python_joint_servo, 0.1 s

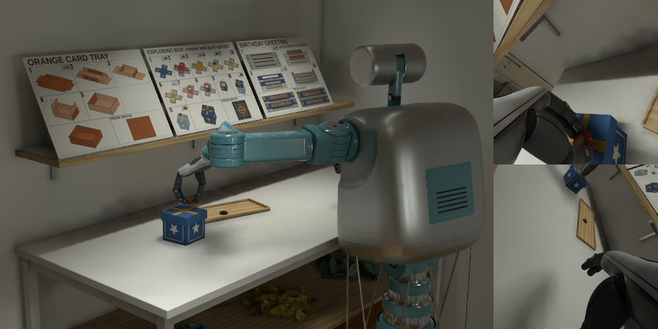R joints 44 37 -21 137 -117 101 172, 416 -165 124, 14 -12 -98, 43 90 -5, 96, tips 15 -27 114, 21 121 115, 4 121 115. L joints 116 84 -108 122 52 -97 106, 438 490 120, 1 3 -100, -36 -93 -3, 22, tips 15 -27 124, 21 -63 125, 3 -64 125. Torso joints 229. Base. Camera -1413 1514 740, 81 -54 -24, -55 -83 1
right.servo_j([0.766, 0.642, -0.370, 2.387, -2.043, 1.758, 3.007])
right.gripper.move(0.096)
right.move_thumb(0.015, -0.027, 0.114)
right.move_index(0.021, 0.121, 0.115)
right.move_middle(0.004, 0.121, 0.115)
left.servo_j([2.020, 1.474, -1.893, 2.133, 0.900, -1.695, 1.845])
left.gripper.move(0.022)
left.move_thumb(0.015, -0.027, 0.124)
left.move_index(0.021, -0.063, 0.125)
left.move_middle(0.003, -0.064, 0.125)
torso.move(0.229)
base.move(0.000, 0.000, 0.000)

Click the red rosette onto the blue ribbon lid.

right.servo_j([0.767, 0.641, -0.371, 2.388, -2.044, 1.759, 3.008])
right.move_thumb(0.014, -0.028, 0.114)
right.move_middle(0.004, 0.122, 0.116)
left.servo_j([2.013, 1.536, -1.885, 2.123, 0.875, -1.663, 1.785])
left.gripper.move(0.007)
left.move_thumb(0.015, -0.034, 0.122)
left.move_index(0.021, -0.058, 0.124)
left.move_middle(0.004, -0.059, 0.123)
